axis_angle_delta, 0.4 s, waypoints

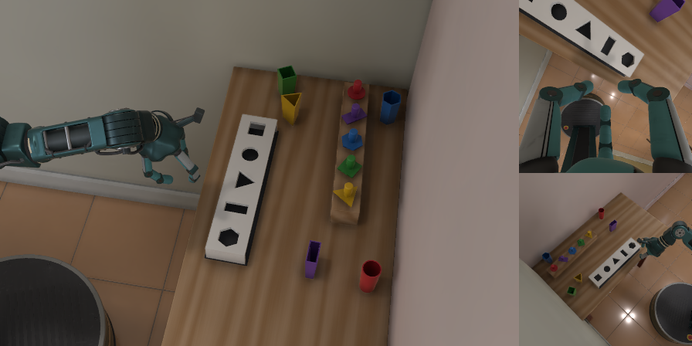R 545 -57 984, 29 -12 -95, -39 -92 0, 44, tips 0 -30 153, 26 15 152, -26 15 152. Base. Camera 501 -928 2247, 13 54 -83, 97 -23 0

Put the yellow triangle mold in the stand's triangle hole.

position: 0.5 0.1 -0.2; rotation: 0.60 0.03 -0.80 0.6; gripper: 4.4; thumb: 0.0 -0.1 0.0; index: 0.0 0.0 0.1; middle: 0.1 0.0 0.1
base: 8.1 0.3 4.8
